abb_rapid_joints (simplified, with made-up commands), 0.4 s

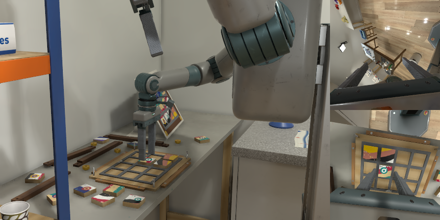R joints 43 58 -64 120 61 -88 65, 468 -323 47, 1 0 -100, 15 99 0, 64. L joints 157 16 -134 132 150 -99 75, 273 261 519, -41 65 -64, -1 -70 -71, 128. Torso joints 874. Base. Camera 35 999 539, 26 -94 -23, -96 -27 1
T_ROB_R: MoveAbsJ [43.0,57.9,-64.2,119.6,61.5,-87.5,65.2], v10, fine, tool0;
T_ROB_R: g_MoveTo 64.5;
T_ROB_L: MoveAbsJ [157.1,16.4,-134.4,131.9,150.3,-99.0,75.2], v10, fine, tool0;
T_ROB_L: g_MoveTo 128.0;
Set_torso [874.1];
Set_base [0.0,0.0,0.0];

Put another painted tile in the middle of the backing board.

T_ROB_R: MoveAbsJ [41.6,57.3,-64.9,118.1,59.7,-85.9,64.6], v50, fine, tool0;
Set_base [0.0,-0.1,0.0];
